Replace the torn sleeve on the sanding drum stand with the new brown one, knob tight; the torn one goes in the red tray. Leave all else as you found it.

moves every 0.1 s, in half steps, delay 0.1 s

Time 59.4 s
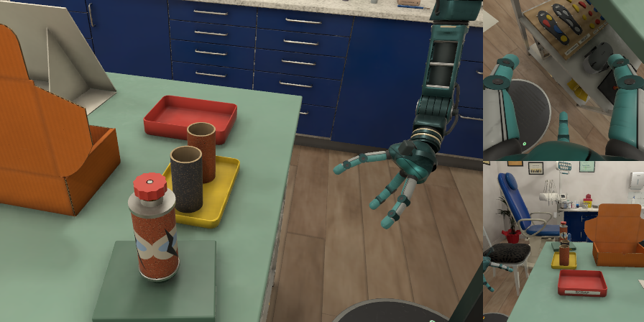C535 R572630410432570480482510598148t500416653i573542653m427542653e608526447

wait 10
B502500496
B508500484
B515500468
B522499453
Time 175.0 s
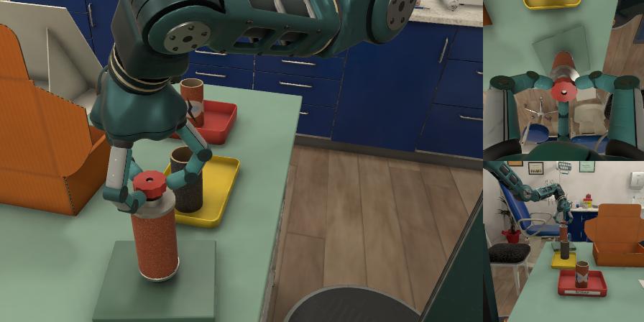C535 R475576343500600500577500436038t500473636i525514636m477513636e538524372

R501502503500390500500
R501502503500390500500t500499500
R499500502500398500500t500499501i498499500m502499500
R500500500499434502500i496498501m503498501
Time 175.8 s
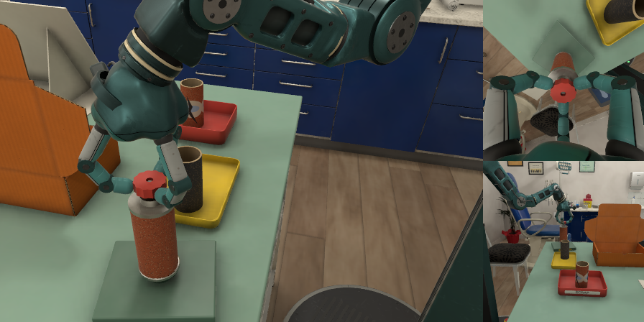C535 R475576343500600500599500511035t500474636i522513636m477513636e545534382

R498500499502614501500
R498498499502614501500t500507497i492495496m510494495
R498498499500612500500
R498498499500612500500
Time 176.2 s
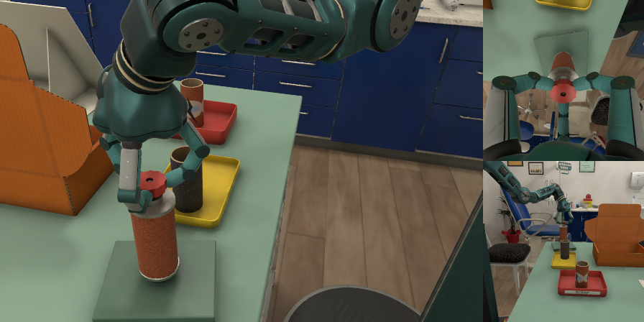C535 R475576343500600499575499434033t500475635i521512635m479512635e541527374

R498498499501606498500t500505498i494496497m507496496
R497498501503570499500t500502499i498499499m503498499
R497498501501528498500t500499500i501500500m499500500
hold
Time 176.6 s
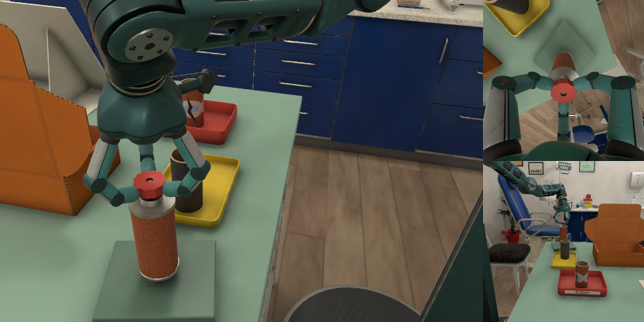C535 R475576343499600500523500403034t500475636i522513636m478513636e531514367

R499500502498490499500t500498500i501501500m498501500
R500500500500450500500
R501500498501410498500i500500499
R502500501501394498500
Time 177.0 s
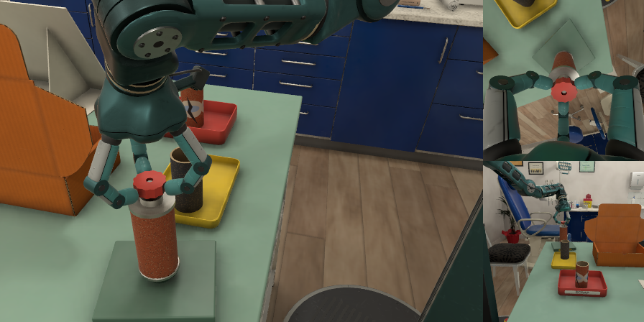C535 R475576343500600500545500411038t500472636i524514636m477514636e533517368

R501500503500390500500i499499499
R501500503499390502500m500500499
R501500503499390502500
R499502502500390500500
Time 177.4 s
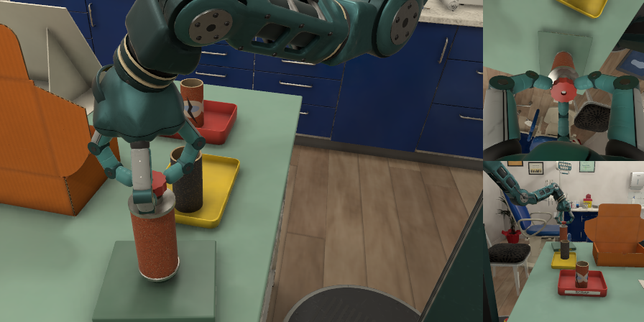C535 R475576343500600500596500472038t500472636i524514635m476514636e542529376

R499502502500398500500t500503501i499499501m502499501
R499500502499432502500t500501500i499500500m501500500
R500500500499478502500t500503499i496498499m504498499
R502502501499540497500t500505497i492496496m508496496
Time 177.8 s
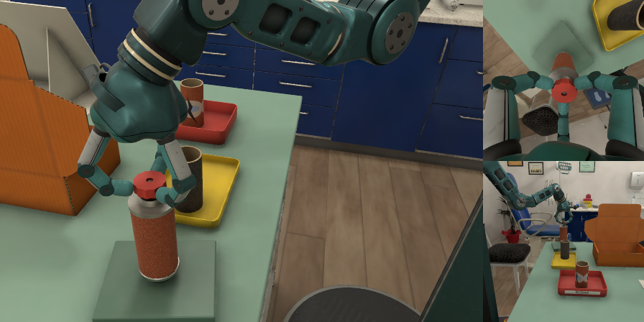C535 R475576343499600500595501532037t500474636i523514636m477513636e545534383

R502502501499588497500t500507497i491495495m510494495
R500500500500608500500t500503498i495497497m505497497
R500500500502612501500t500504498i495497497m506496496
R500500500502612501500i494496497m507496496
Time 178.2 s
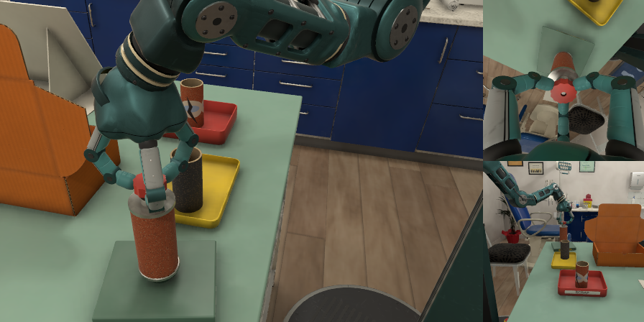C535 R475576343500600499595499470033t500475635i522512635m478513635e544531379

R498498499500612500500t500505498i493496496m508495495
R498498499500612500500
R498498499500604500500t500504498i494497497m506496497
R498498499501568498500t500501499i498499499m502499499
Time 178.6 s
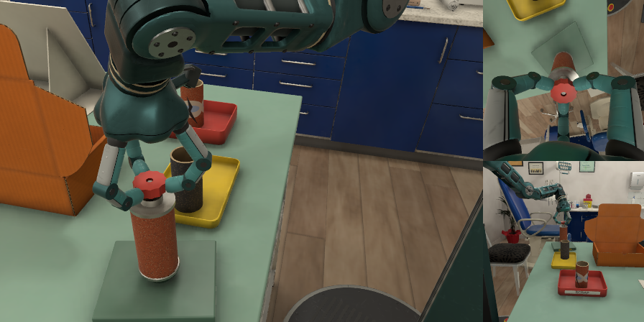C535 R475576343500600500543500410033t500475635i522512635m478512635e536520370

R498498499501530498500t500499500i501500500m499500500
R500498500500506500500t500498500m499501500
R500498500498488499500i501500500m499501500
R498500499498450499500
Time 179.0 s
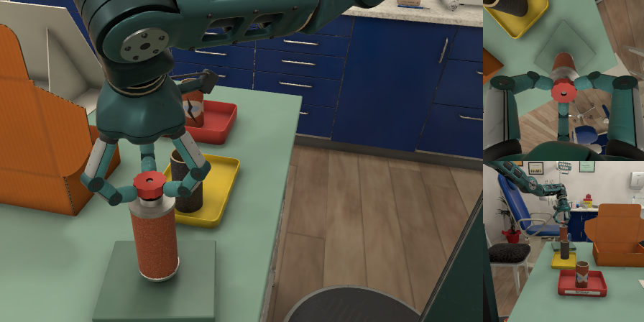C535 R475576343500600500523500403037t500473635i523513635m477513636e531513366

R500502500500410500500
R502502501500392500500
R501500503500390500500
R501500503499390502500
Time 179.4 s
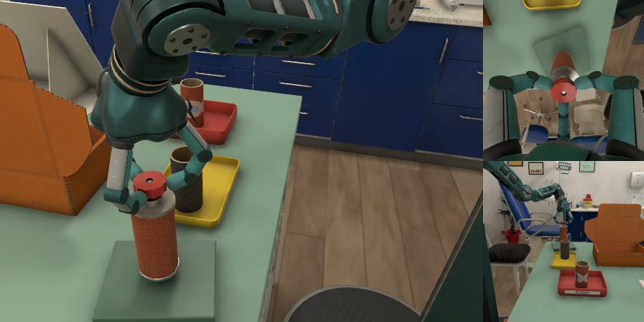C535 R475576343501600500577499436038t500473635i524514636m477513635e538524372

R500500500499390502500
R500500500500390500500
R499500502500398500500t500503501i501500501m501499501
R499500502499434502500t500502501i499499500m501499500
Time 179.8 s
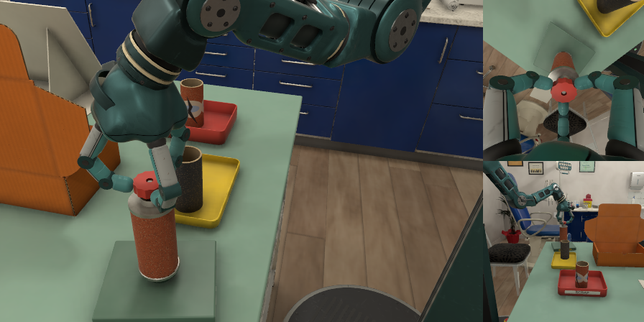C535 R475576343500600501599499512038t500473635i524514635m477513636e545533380

R499500502499478502500t500504499i494497498m505497498
R502502501498538499500t500506497i491495495m509495495
R502502501499586497500
R500500500501608498500t500506497i492495496m509495495
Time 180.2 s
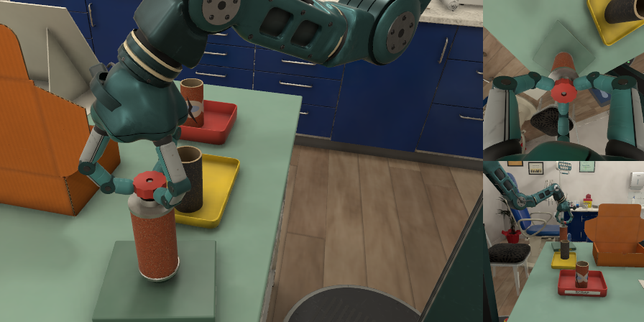C535 R475576343500600499599500511033t500476635i522513635m478513635e545534383

R500500500502614501500t500507497i491495496m509494495
R500500500502614501500
R501500498502614501500
R501500498501612498500
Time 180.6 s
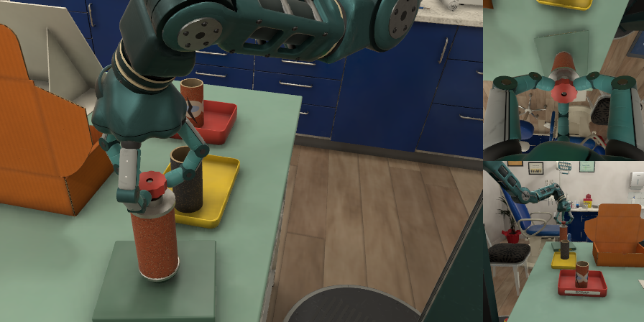C535 R475576343500600499575499434033t500476635i522513635m478513635e541527374

R500500500501606498500
R500498500503566499500
R500498500503524499500
hold
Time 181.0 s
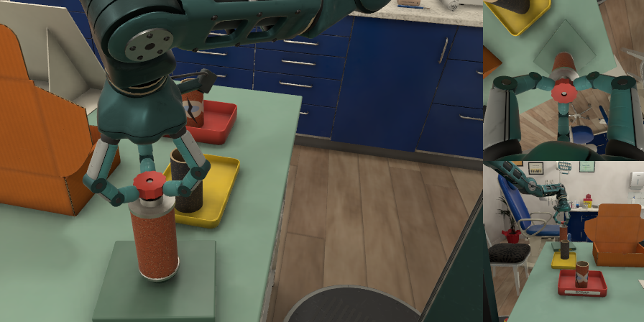C535 R475576343500600500525500403033t500476635i522513635m478512635e531514367

hold
R498500499498502499500t500504498i494496497m506496497
R499500497500506500500t500501499i498499499m502499499
R499500497500502500500t500499500i501500500m499500500
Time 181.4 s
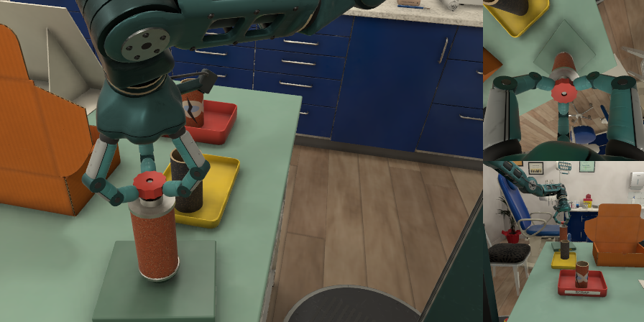C535 R475576343500600500523500403033t500476636i522513635m478513635e531513367

R498500499500488500500t500499500
R498500499498450499500t500499500i501501500m499501500
R501502498500412500500t500499500
R502500501500394500500
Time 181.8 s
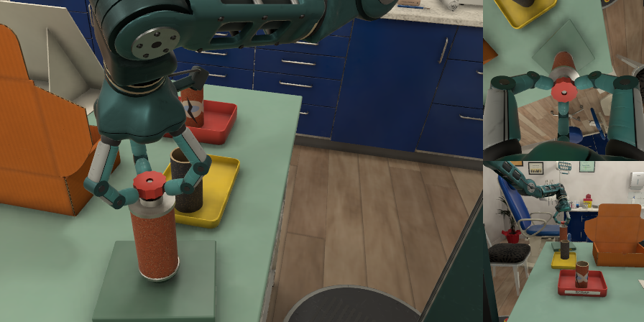C535 R474576343500600499545499411037t500474636i524514636m477513636e533516368

R501500503500390500500
R501500503500390500500
R502502501499390502500
R502502501499390502500t500499500
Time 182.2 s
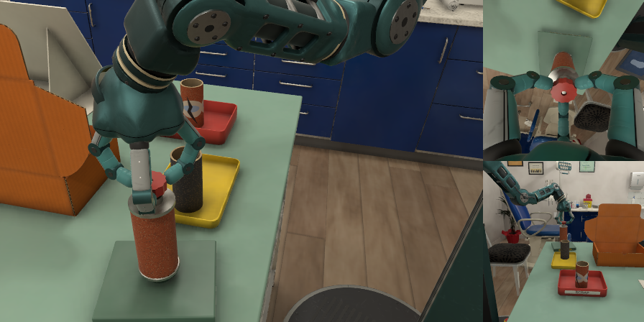C535 R475576343501600500596499472038t500473636i524514636m477514636e542529376

R499500502500396500500t500503501i498499501m502499501
R499500502500432500500t500502500i499499500m501499500
R499500502499480502500t500505498i495497497m505497497
R501502503500540500500t500506496i491495494m509495494
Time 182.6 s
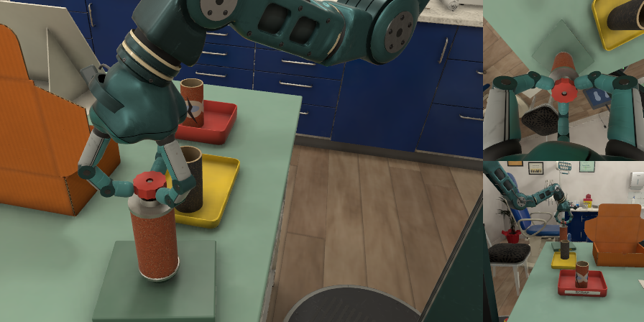C535 R475576343500600500595500532036t500475636i524514636m477513636e545534383

R502500501500588500500i492496496m508495495
R500500500500608500500
R500498500500612500500t500506497i493496496m509495495
R500498500500612500500m509495496
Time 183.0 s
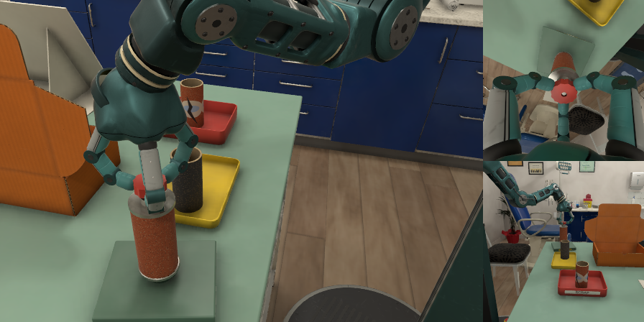C535 R475576343500600500596499471033t500476635i522513635m478513635e544531379

R500498500502614501500
R501498498503612499500
R501498498501606498500t500504498i494497497m506496496
R500498500500570500500t500502499i498499499m502499499
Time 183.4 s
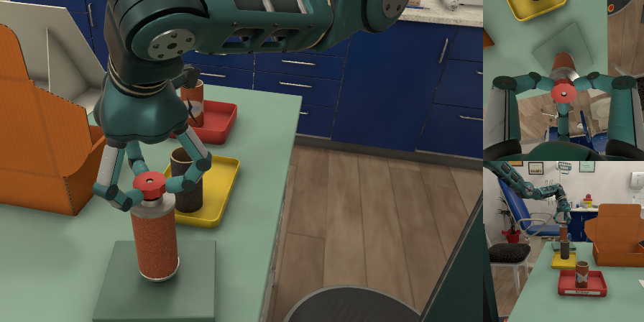C535 R475576343500600500542500409033t500476635i522513635m479512635e536520369

R500498500500528500500t500499500i501500500m499500500
R500498500500504500500m499501500
R500500500500488500500t500498500i501501500m499501500
R499500497500450500500
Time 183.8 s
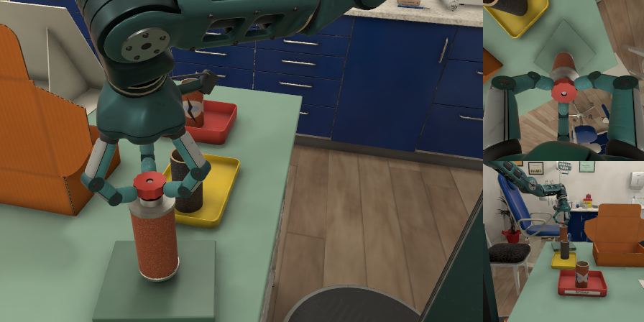C535 R475576343500600500523500403036t500474636i524514635m477513636e531513367

R501500498501412498500
R502500501500394500500
R501500503500390500500t500501499
R501500503500388500500
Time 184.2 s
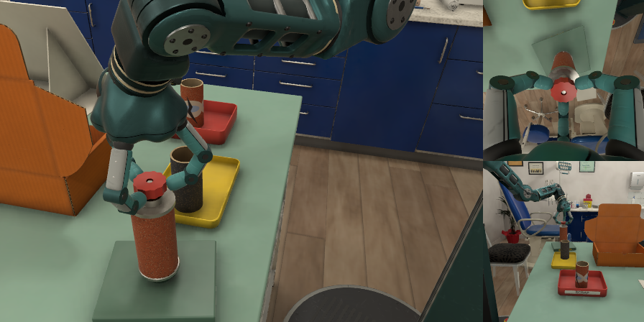C535 R475576343500600500577500436038t500473636i524514635m477513636e538524372

R499500502500390500500
R499502502499390502500
R499500502499396502500t500499501i499499501m501499501
R502500501499432502500t500500501i499499500m501499500
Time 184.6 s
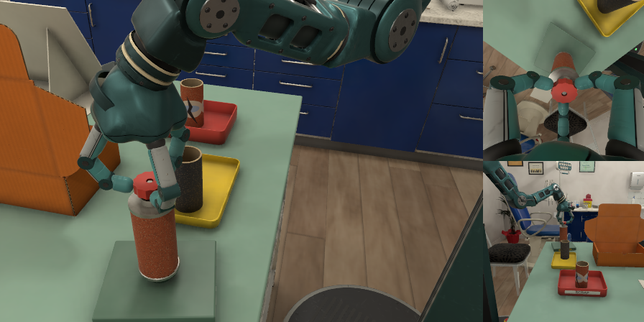C535 R475576343500600500599500513038t500474635i524514635m476514636e545533380

R500500500500480500500t500504499i495497498m506497497
R501502503499540497500t500507497i491495495m509495494
R500500500498586499500i493496496m508495495
R500500500500608500500
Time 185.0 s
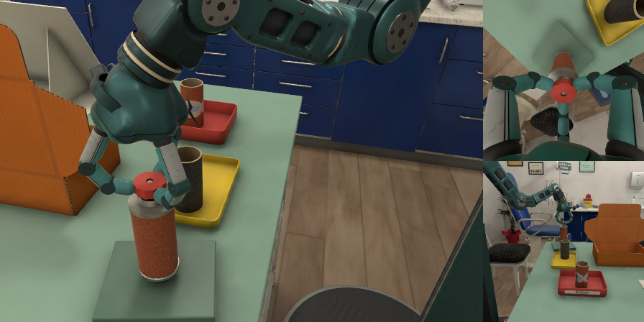C535 R475576343501600500599499511033t500475635i522513635m478513635e545534382

R500500500500614500500t500505498i493496497m509495496
R500498500502614501500
R500498500503612499500
R498500499501612498500i493496496
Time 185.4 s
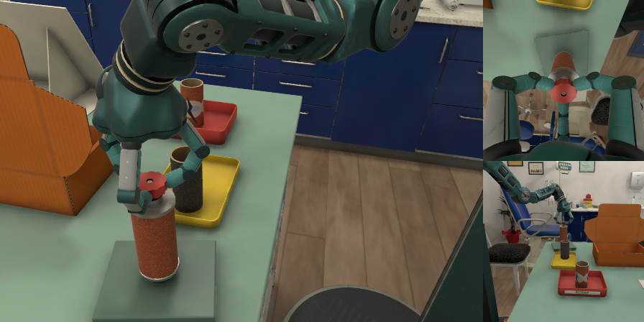C535 R475576343500600500575500434033t500476635i522513635m478512635e541527374

R498500499500604500500t500504498i494497497m506496496
R500498500502570501500t500501499i498499499m502499499
R500498500500530500500t500499500i501500500m499500500
R498500499498504499500t500499500m499501500
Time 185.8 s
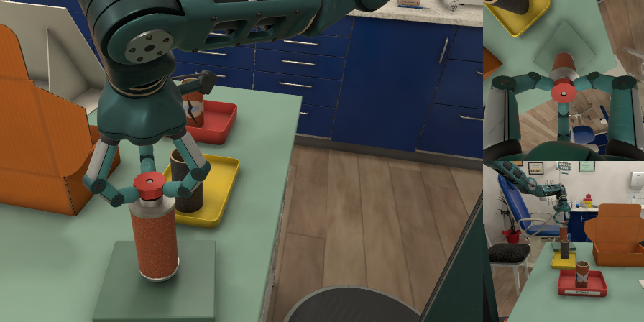C535 R475576343499600500523500403034t500475635i522513635m478513636e531514367

R500500500498488499500t500499500i501501500m499501500
R500500500501450498500t500499500
R501502498501412498500
R500500500500394500500
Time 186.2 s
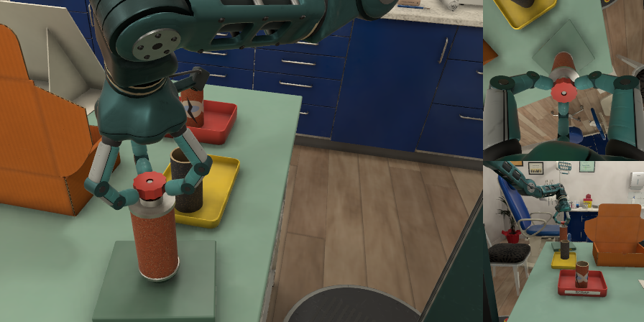C535 R475576343501600500545500411038t500473635i524514635m477513636e533516368

R501500503499390502500
R501500503499390502500
R501500503500388500500
R499500502500390500500t500499500m499500500
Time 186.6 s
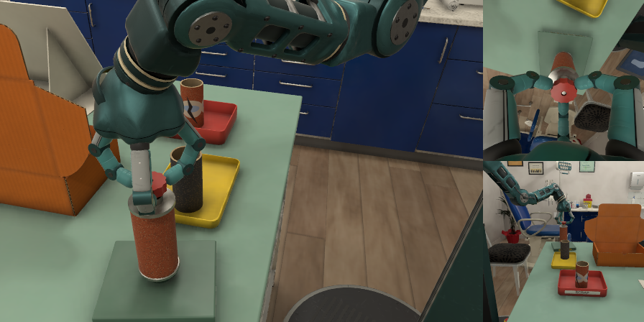C535 R475576343500600500596500472038t500473635i524514635m477513636e542529376

R499500502499396502500t500500501i499499501m502499501
R500500500499432502500i497498501m500500501
R500500500500480500500t500500501
R502502501498540499500t500502499i497498498m503498498
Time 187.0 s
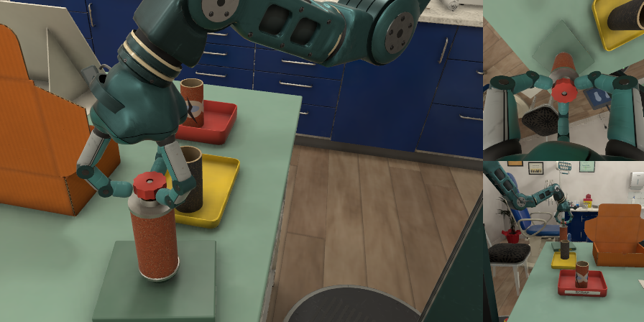C535 R475576343500600500595500532038t500473636i523514636m477514637e545534383

R502502501498586499500t500506497i494496496m508496495
R500502500500608500500t500508496i491495494m511494493
R498500499503614499500m510494495
R498498499503612499500t500507497
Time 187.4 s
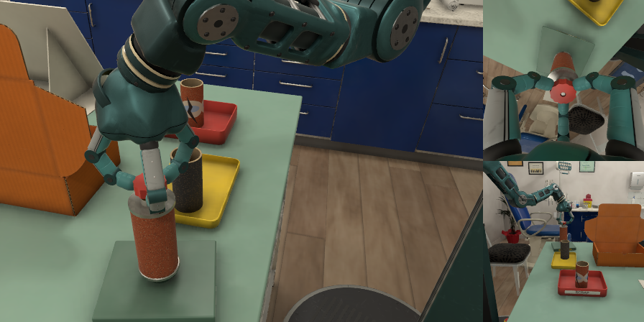C535 R475577343500600499595499470033t500475635i521512635m478513635e544532379

R498498499500612500500
R498498499500612500500
R498498499503606499500i492495496
R497498501503566499500
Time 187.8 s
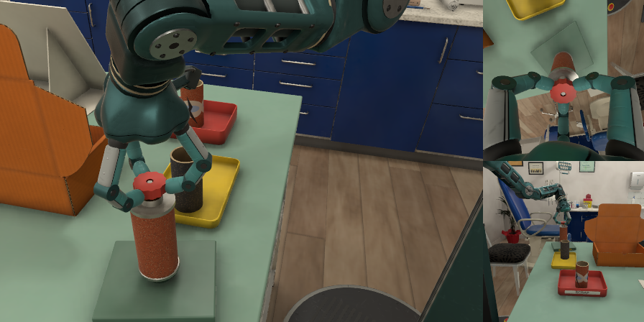C535 R475576343500600499543499410033t500475635i521512635m479512636e536520370

R499498502501524498500
hold
hold
R497498501500504500500t500503499i496498498m505497498
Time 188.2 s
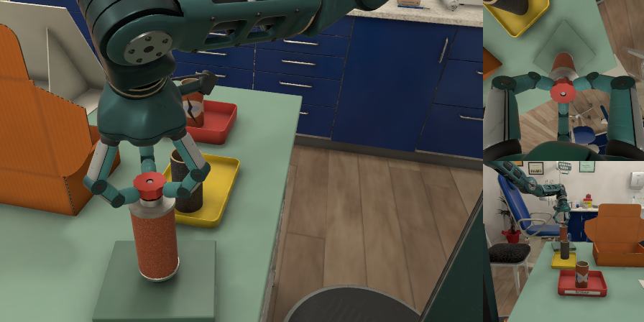C535 R475576343500600500524500403033t500475636i521512635m479512636e531513367

R497498501500506500500t500499500i499500500m501500500
R498500499498500499500i501500500m499500500
R499500502498488499500t500499500i501501500m499501500
R499500502498450499500t500499499m499501499
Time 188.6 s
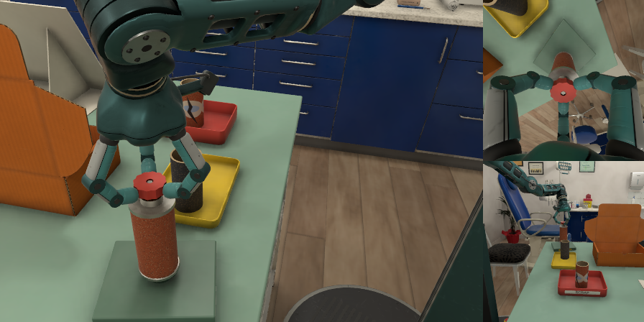C535 R475576343500600500524500403036t500473636i523513636m478513636e531512366

R500502500500412500500
R502500501500394500500t500499500i500500499
R502500501500390500500
R501500503500390500500
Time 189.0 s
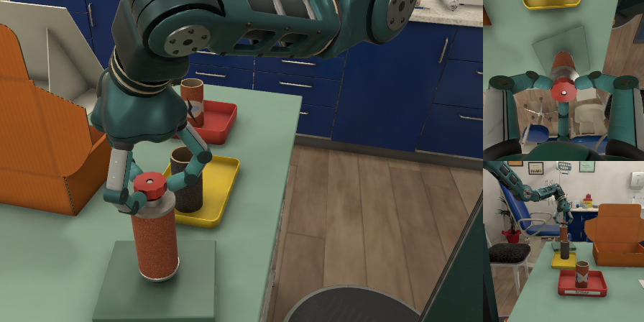C535 R475576343501600500577499436038t500472636i524514636m477513635e538524372

R501502503500390500500
R499500502500390500500
R499500502499396502500t500503501i499499501m501499501
R499500502499434502500t500501501i501501501m499500501
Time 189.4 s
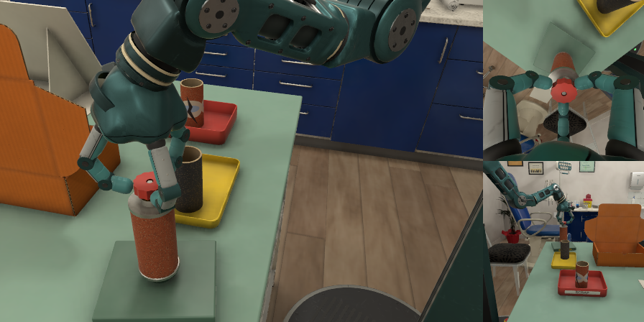C535 R475576343500600501599499512039t500472636i524514635m476514635e545533380

R502500501499480502500t500502499i498499499m502499499
R502502501498538499500t500504497i494497497m506496496
R502502501499586497500t500507496i491495495m510494494
R500500500501608498500i493496497m508495496
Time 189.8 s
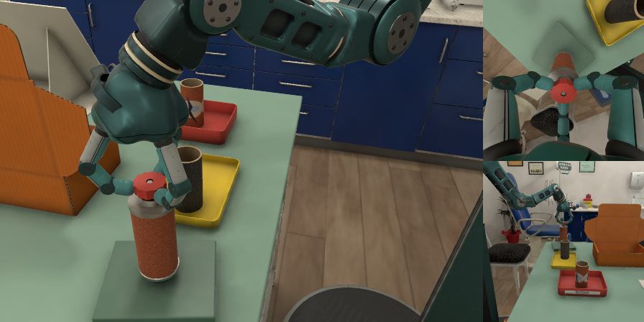C535 R475576343500600500599500511034t500475635i522513635m478513635e546534383

R498500499500612500500i493496497m508495496
R500498500500614500500
R500498500502614501500
R498500499502612501500
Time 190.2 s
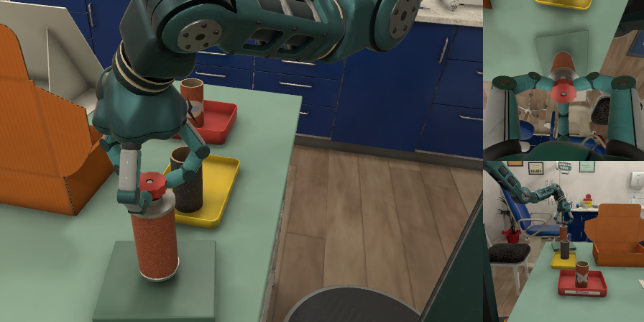C535 R475576343500600499575499434033t500476635i521512635m478513635e540527374

R498500499500604500500t500504498i495497497m506496497
R500498500500568500500t500501499i498499499m502499499
R498498499501530498500t500499500i501500500m499500500
R498500499501506498500t500499500m499501500
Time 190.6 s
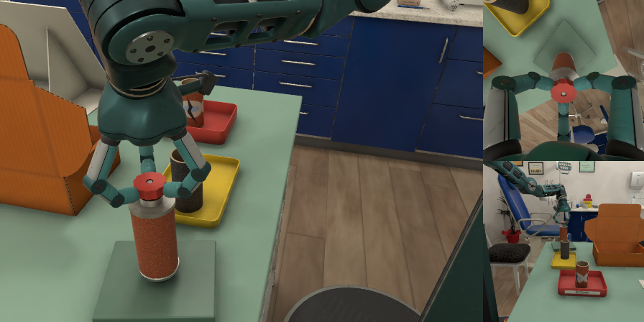C535 R475576343499600500523500403034t500475635i522513635m478513635e531514367

R500500500498488499500t500499500i501500500m499501500
R500500500498450499500
R500500500500412500500
R500500500500392500500
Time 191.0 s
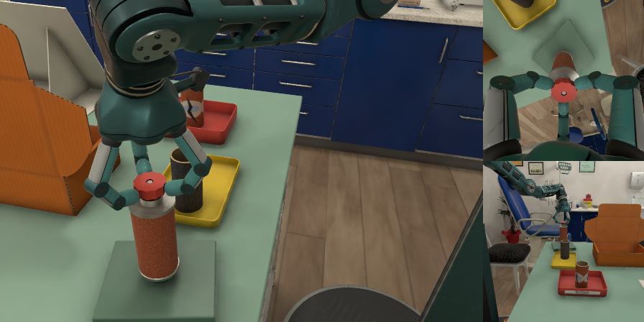C535 R475576343501600500545500411037t500473636i524514635m477513636e533516368

R502500501500390500500
R501500503499390502500t500500499
R501502503499390502500
R499502502500390500500
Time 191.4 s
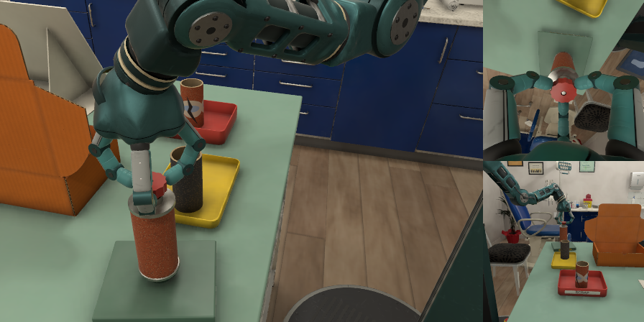C535 R475576343500600500596500472038t500473635i524514635m477513636e542529376

R499500502500398500500t500502501i499499501m501499501
R499500502499432502500t500501501m501499500
R500500500499478502500t500503499i495497498m505497497
R502502501498538499500t500505497i492495495m509495495
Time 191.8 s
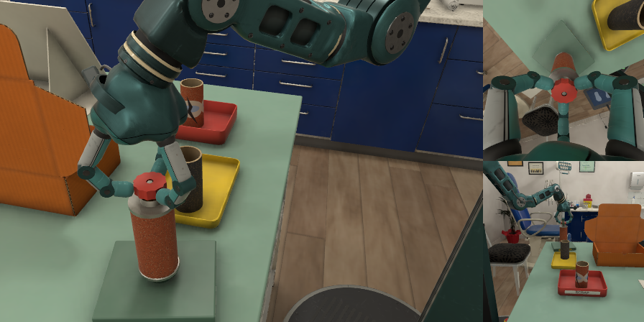C535 R475576343500600500595500531036t500474636i523513636m477513636e545534383

R502502501499588497500t500506497i491495495m510494495
R500500500501610498500t500507497i491495495
R500498500502612501500t500506498i492495496
R500498500502612501500
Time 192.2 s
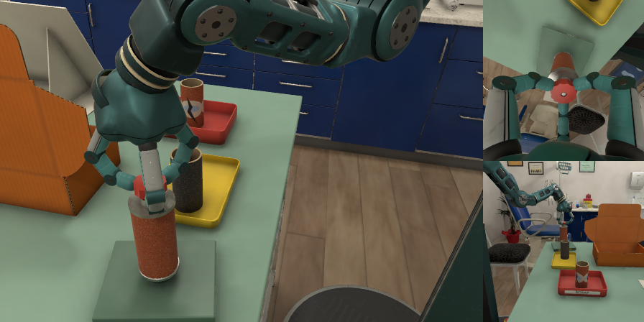C535 R475577343501600500595499470033t500476635i522512635m478512635e544531379

R500500500500612500500
R498500499500612500500
R498500499501606498500t500504498i494496497m507496496
R500498500503568499500t500501499i498499499m502499499
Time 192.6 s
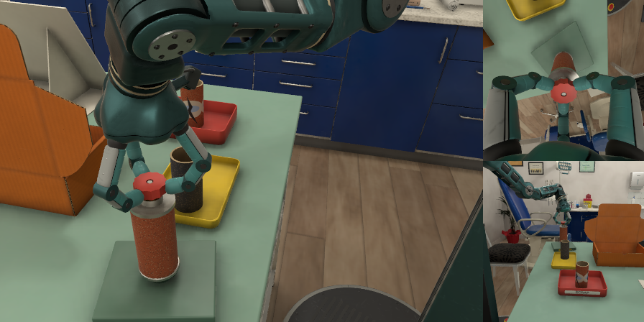C535 R475577343500600499542500409033t500476635i522512635m479512635e536520370

R498498499500528500500t500499500i501500500m499500500
Rt500499500
R500500500498490499500t500498500i501501500m499501500
R500500500500450500500t500499500
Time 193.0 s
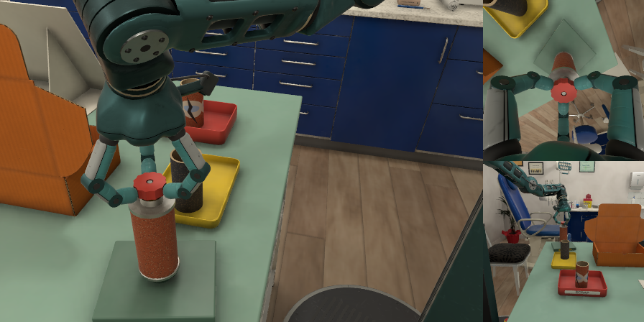C535 R475576343500600500522500403036t500474635i523513636m477513636e531513367

R501502498500410500500
R500500500500392500500
R501500503500390500500i499500499
R501500503500390500500
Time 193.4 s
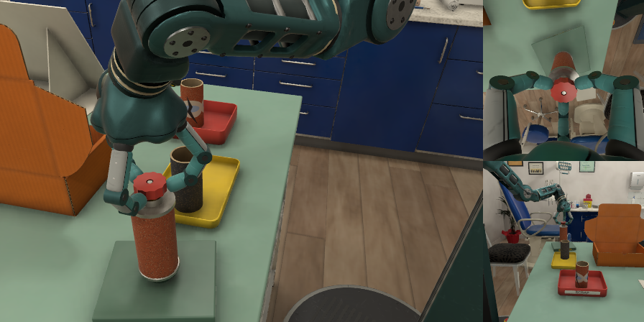C535 R475576343501600500577499436038t500473635i524514636m477513636e538524372

R501500503499390502500
R499500502499390502500
R499500502500398500500t500502501i499499501m502499501
R500500500500434500500t500501500i499499500m502499499
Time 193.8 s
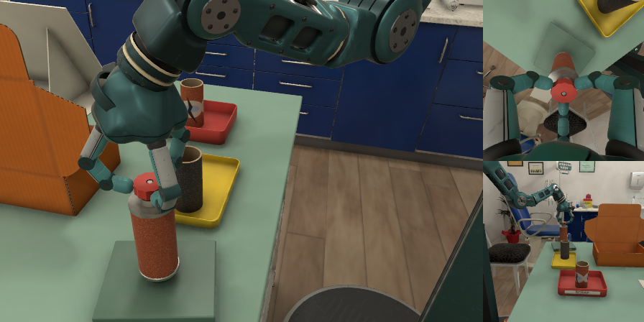C535 R475576343500600500599500512038t500473635i524514635m476514636e545533381

R500500500499480502500t500504499i495497498m506497497
R501502503498538499500t500505497i492495496m508495495
R502502501498586499500
R500502500500608500500t500506498i492496497m509495496
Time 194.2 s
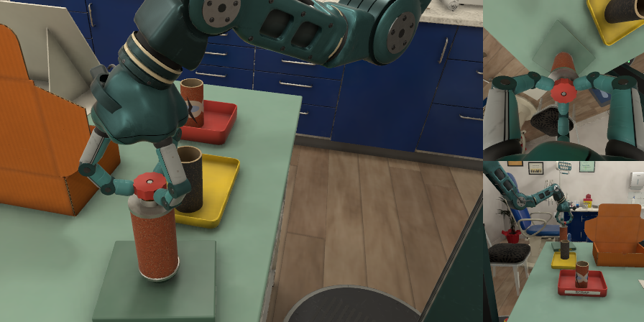C535 R475576343500600500599500511033t500475635i522513635m478513635e545534383

R500500500501612498500i492495496m510494495
R500500500501614498500t500506498
R500500500503614499500t500506497
R500500500502612501500m509495495
